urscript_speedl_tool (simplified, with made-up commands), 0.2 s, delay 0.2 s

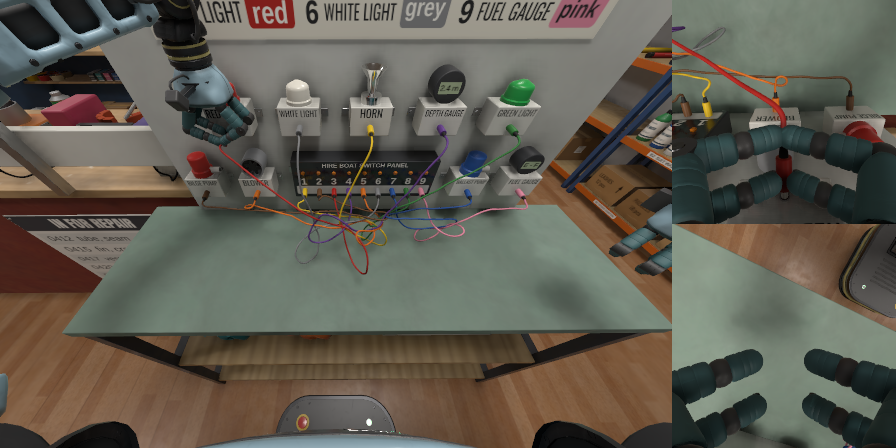R 510 337 214, 0 100 -1, -90 -1 -43, 26, tips 19 -21 109, 19 21 109, -19 21 109, -19 -20 109. L -220 226 420, 0 100 5, -100 0 3, 0, tips 19 4 110, 19 -7 110, -19 -9 107, -19 10 108. Base. Head 0 48. Camera 502, 0 74 67, 100 0 0

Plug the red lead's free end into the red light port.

right: speedl(in_tool([0.000, 0.000, 0.000, 0.00, 0.00, 0.00]), a=5)
right: rq_move(197)
right: set_thumb([0.000, 0.000, 0.000])
right: set_index([0.000, 0.000, 0.000])
right: set_middle([0.000, 0.000, 0.000])
right: set_ring([0.000, 0.000, 0.000])
left: speedl(in_tool([-0.003, 0.000, -0.001, 0.00, 0.00, 0.00]), a=5)
left: rq_move(254)
left: set_thumb([0.000, 0.005, 0.011])
left: set_index([0.000, -0.016, 0.016])
left: set_middle([0.000, -0.019, 0.016])
left: set_ring([0.000, 0.020, 0.013])
set_base([0.000, 0.000, 0.00])
set_head([0.00, 0.00])
